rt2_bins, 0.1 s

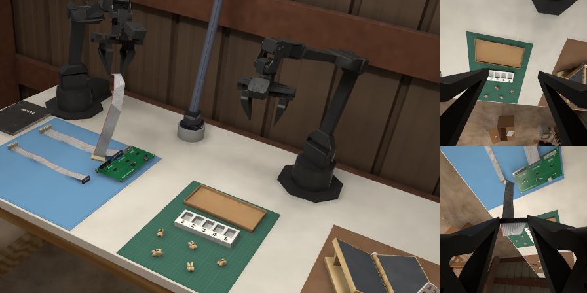R 343 -103 1140, 25 12 -96, -87 46 -17, 37. L 301 331 1101, 2 4 -100, -4 100 4, 66. Camera 1460 620 1692, -82 -28 -50, -39 92 12

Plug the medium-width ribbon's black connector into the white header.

0 125 123 129 130 137 117 131 128 128 128 128 128 128 0
